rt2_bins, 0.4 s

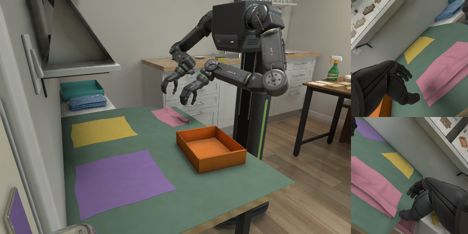R 403 -117 102, 18 0 -98, 98 3 18, 40, tips 13 13 105, 18 65 105, 4 66 105, -11 66 102, -23 68 91. L 399 100 103, 18 0 -98, -98 0 -18, 40, tips 12 -13 104, 17 -65 105, 3 -65 105, -11 -66 102, -23 -68 92. Base. Camera 876 1014 435, -38 -85 -37, -91 41 -1

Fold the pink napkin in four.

0 144 131 114 129 139 128 161 128 133 128 128 123 128 128 124 128 128 124 128 128 123 128 144 129 114 129 139 128 161 128 124 128 128 132 128 128 132 128 128 132 128 128 131 128 128 128 128
